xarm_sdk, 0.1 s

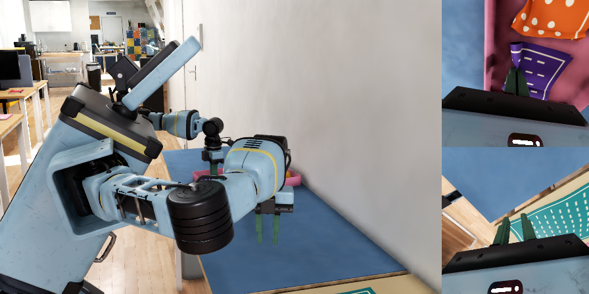R 437 -308 126, -1 -1 -100, 94 -35 0, 24. L 471 434 20, -1 0 -100, 12 -99 0, 2. Base. Camera 129 -1171 589, 22 94 -26, 97 -23 -1
right.set_servo_cartesian([437.4, -307.9, 125.8, -179.9, 0.9, 69.6])
right.set_gripper_position(184)
left.set_servo_cartesian([471.3, 434.4, 20.3, 180.0, 0.4, 7.0])
left.set_gripper_position(16)
base.move(0.0, 0.0, 0.0)

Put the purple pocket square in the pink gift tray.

left.set_servo_cartesian([470.8, 437.5, 24.0, 180.0, 0.4, 7.0])
left.set_gripper_position(253)
